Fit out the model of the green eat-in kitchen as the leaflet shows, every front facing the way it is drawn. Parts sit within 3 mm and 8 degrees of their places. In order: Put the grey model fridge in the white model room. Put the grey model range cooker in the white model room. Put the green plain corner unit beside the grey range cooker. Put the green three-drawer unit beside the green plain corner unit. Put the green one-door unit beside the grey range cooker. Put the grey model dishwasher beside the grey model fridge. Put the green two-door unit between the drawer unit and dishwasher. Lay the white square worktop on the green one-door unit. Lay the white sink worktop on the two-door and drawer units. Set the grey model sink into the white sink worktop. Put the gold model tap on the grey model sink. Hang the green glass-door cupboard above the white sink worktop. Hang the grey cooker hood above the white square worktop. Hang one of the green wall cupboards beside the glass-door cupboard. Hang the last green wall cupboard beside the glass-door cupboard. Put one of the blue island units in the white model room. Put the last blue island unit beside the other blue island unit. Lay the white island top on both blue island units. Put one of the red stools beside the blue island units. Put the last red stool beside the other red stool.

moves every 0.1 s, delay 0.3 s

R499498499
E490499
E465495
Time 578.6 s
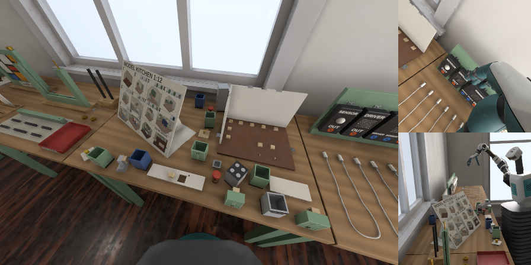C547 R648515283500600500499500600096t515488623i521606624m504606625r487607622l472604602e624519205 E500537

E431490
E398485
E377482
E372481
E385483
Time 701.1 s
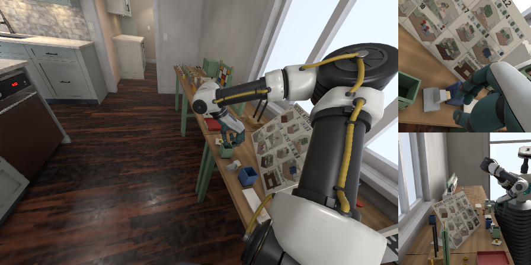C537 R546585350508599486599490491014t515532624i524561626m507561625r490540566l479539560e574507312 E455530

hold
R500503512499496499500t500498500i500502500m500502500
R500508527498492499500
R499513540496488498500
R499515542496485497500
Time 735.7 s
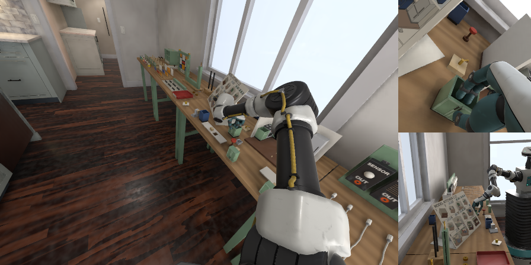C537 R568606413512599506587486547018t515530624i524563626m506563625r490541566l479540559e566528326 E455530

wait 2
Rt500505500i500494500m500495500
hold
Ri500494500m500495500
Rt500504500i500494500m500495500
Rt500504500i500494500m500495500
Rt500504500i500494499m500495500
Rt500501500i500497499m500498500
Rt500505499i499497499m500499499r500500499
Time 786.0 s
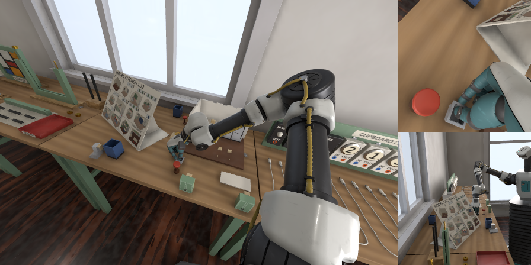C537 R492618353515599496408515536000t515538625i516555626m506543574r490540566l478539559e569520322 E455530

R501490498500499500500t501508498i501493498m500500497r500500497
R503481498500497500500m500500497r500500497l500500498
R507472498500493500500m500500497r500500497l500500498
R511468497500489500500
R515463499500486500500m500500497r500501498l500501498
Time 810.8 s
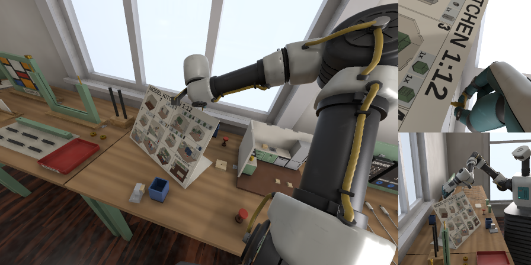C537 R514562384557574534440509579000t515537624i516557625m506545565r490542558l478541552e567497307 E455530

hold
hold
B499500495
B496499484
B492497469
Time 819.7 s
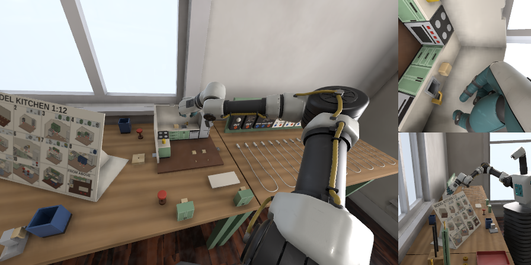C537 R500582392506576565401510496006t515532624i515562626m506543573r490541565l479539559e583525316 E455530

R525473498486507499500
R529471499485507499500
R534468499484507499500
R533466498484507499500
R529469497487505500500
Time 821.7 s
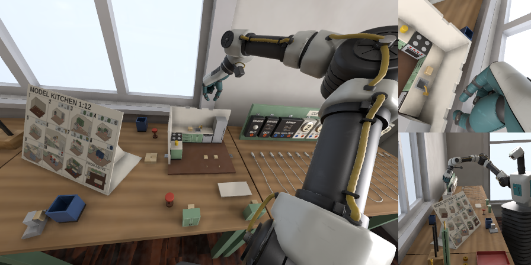C537 R524557391517595525402515510006t515532624i515562626m506543574r490540566l479539559e575502305 E455530

B500469571
B500473563
B500478553
B500483540
B500489525
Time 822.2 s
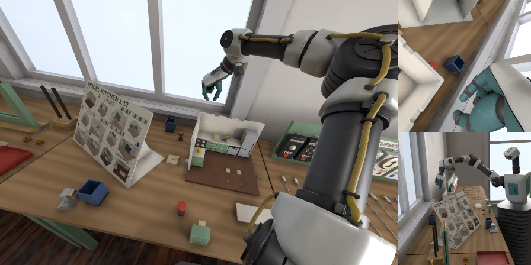C537 R523556391517595525402515510006t515532624i515562626m506543574r490540566l479539559e574501304 E455530

hold
hold
hold
hold
hold
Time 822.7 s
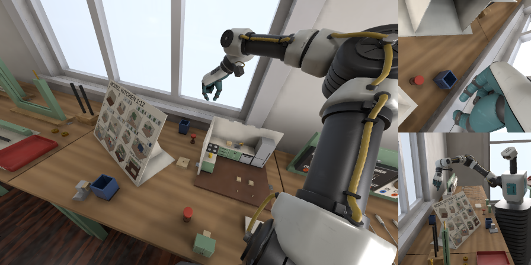C538 R523556390517595525402515510006t515532624i515562626m506543574r490540566l479539559e573501306 E455530

hold
hold
hold
R502499497t500498500i500501500
R512505495496502500500t500486500i500513500
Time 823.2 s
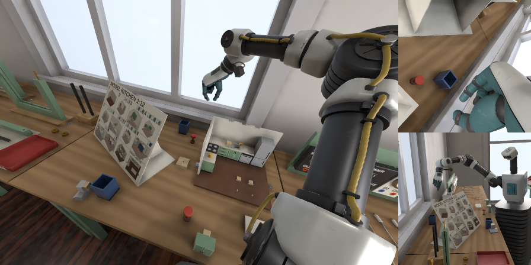C537 R524556391517595525402515510006t515532624i515562626m506543574r490540566l479539559e574501307 E455530

R524512493491504500500t500475500i500525500
R539515490485507501500t500477500i500524500
R547517488481509502500
R544528488481509502500
R535542490483508502500
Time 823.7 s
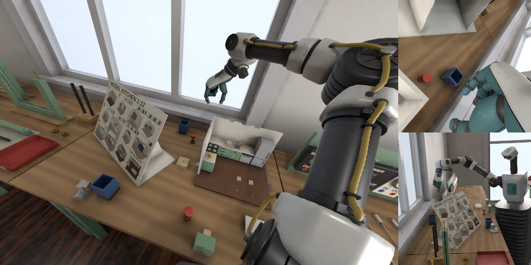C537 R530560389518597518402516512033t515514625i515581626m506543574r490540566l479539559e577505308 E455530

R524553494485507501500
R517556497487506501500
R510552498490504501500
R506546499493503501500
R502534500496502501500
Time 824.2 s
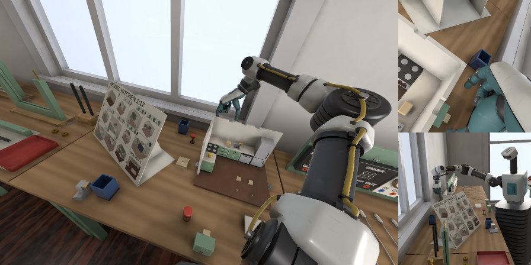C537 R546578385514598487404517520047t515504624i515589626m506543574r490540566l479539559e588524312 E455530

R499522501497502501500
R498510500
hold
hold
hold
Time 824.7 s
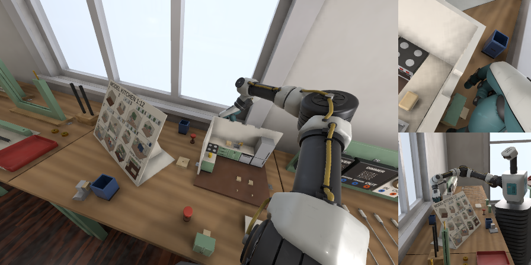C537 R548597385512596476404517523047t515504624i515589626m506543574r490540566l479539559e583528318 E455530

hold
hold
R500498495
hold
hold
hold
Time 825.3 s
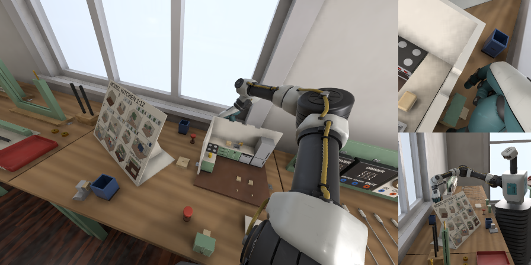C537 R548598386512596476404517523047t515504624i515589626m506543574r490540566l479539559e581527319 E455530

hold
R500507497
R500516497500501500500
R501522497
R501520497
R501516497
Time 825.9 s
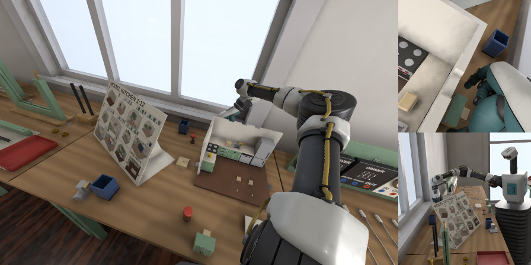C537 R548598385512596476404517523047t515504624i515589626m506543574r490540566l479539559e582528318 E455530

R500511497
R500505497
hold
R500498497
hold
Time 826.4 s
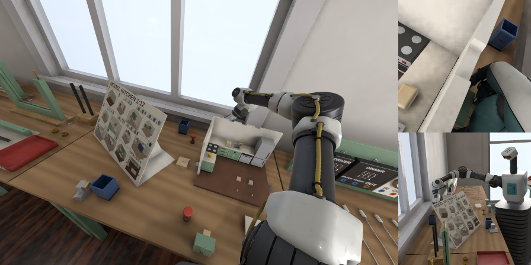C537 R548608385511596476404517524047t515504624i515589626m506543574r490540566l479539559e580530320 E455530

hold
hold
Rt500506500i500496500
hold
Rt500506500i500496500
Rt500505500i500496500
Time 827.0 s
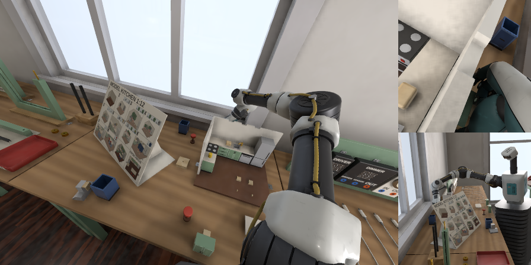C537 R548609385511596476404517524047t515504624i515589626m506543574r490540566l479539559e580530321 E455530

Rt500504500i500496500
Rt500503500i500496500
Rt500499500i500499500
Rt500504500i500495500m500500499r500500499
Rt501510499i501490499m500500497r500500497l500501498
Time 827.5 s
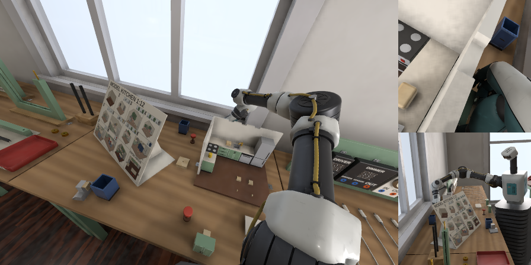C537 R548609385511596476404517524035t515512624i515583626m506543574r490540566l479539559e580530321 E455530

Rt501513499i501488499l501500497
R501492496m500500497r500500497l501501497
R501481495t501514498i501487498m500500497r500500497l501501497
R502467494m500500497
R504454493m500500497r500500497l500500498
R505445492m500500497l500500498
R505440491m500500497r499501497l500500498
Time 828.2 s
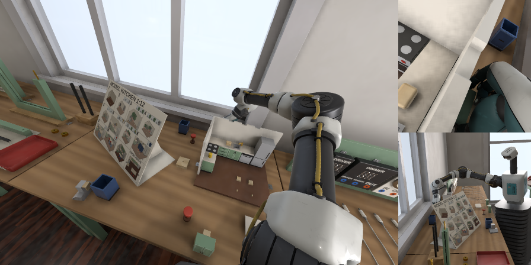C537 R548607385512596476404517524033t515514624i516581625m506544570r491540562l479540556e581530319 E455530

R505438491
R505438491m500501497l500501499
R505442492
R504446492r500501499l500501499
R502452489500499500500
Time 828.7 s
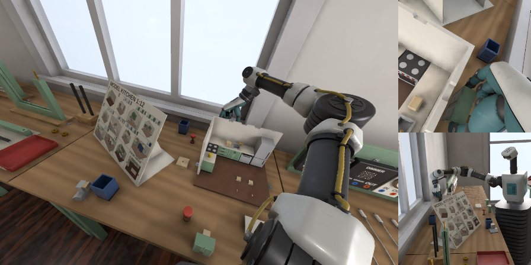C537 R550582383511596476404517524033t515514624i516581625m506544565r490541558l479540552e587527314 E455530

R499457483500497500500
R495470475499495500500r500501499
R490489468499494500500
R486504465499494500500
R486508469500496500500
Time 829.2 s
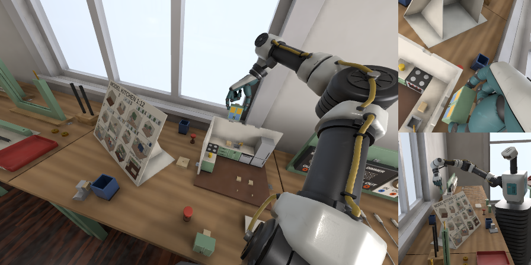C537 R552557379512596477404517523033t515514624i516581625m506545563r490542557l478541551e583513310 E455530

R489505477500497500500
R493501487
hold
hold
hold
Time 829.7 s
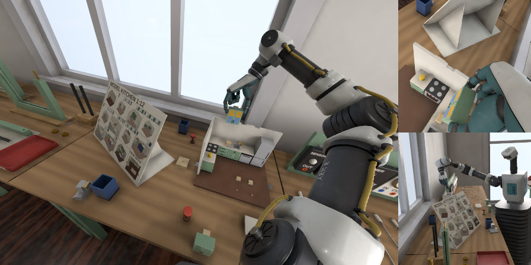C537 R546556366514596477403517515033t515514624i516581625m506545563r490542556l478541551e596528307 E455530

hold
hold
hold
R500499500
hold
hold
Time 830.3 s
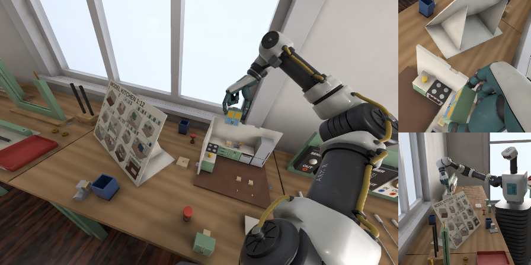C537 R546557365514596477403518514033t515514624i516581625m506545563r490542556l478541551e596530308 E455530

R500498498
hold
hold
B500502493
R500498498501500500500 B499507478
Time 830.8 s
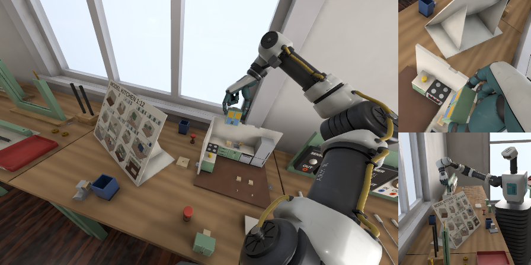C537 R546557366514596477403518514033t515514624i516581625m506545563r490542556l478541551e596529307 E455530

B499512461
B499515455
B499513461
B499507479
hold
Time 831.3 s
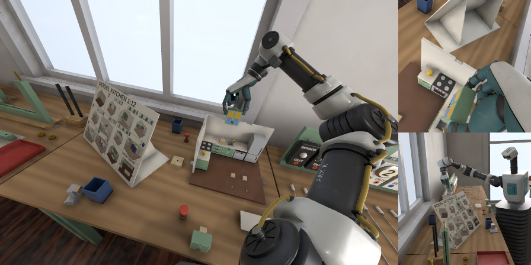C538 R546557365514596477403517514033t515514624i516581625m506545563r490542556l478541551e595530309 E455530

hold
hold
hold
hold
hold
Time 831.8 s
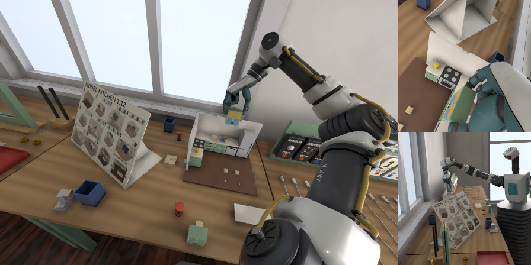C537 R546557366514596477403517514033t515514624i516581625m506545563r490542556l478541551e596531307 E455530

hold
hold
R499504505
R497510511499499501500
R496515517
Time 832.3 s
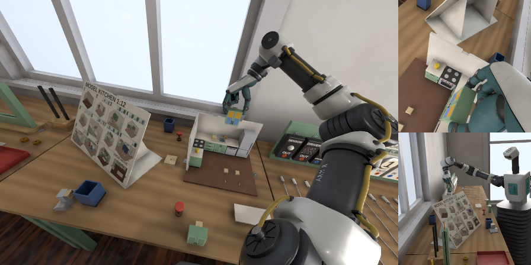C537 R546557366514596477403517514033t515514624i516581625m506545563r490542556l478541551e596530308 E455530

R495517519499498501500
R496518517499498501500
R497516513
R499510507
hold
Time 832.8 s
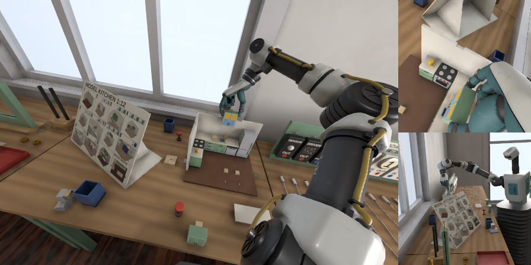C537 R544563373514596476402517512033t515514624i516581625m506545563r490542556l478541551e589520309 E455530

hold
hold
hold
hold
R502500500
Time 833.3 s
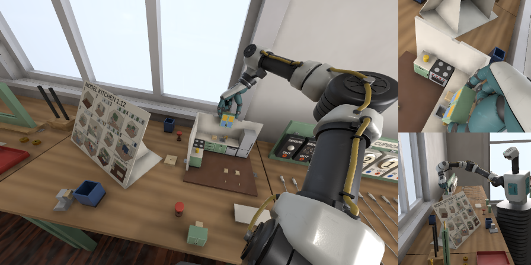C537 R544567376513596476402516511033t515514624i516581625m506545563r490542556l478541551e584516311 E455530

R503501502500500501500
R503504502
R501507500
R500508498
R500508497
R500508497
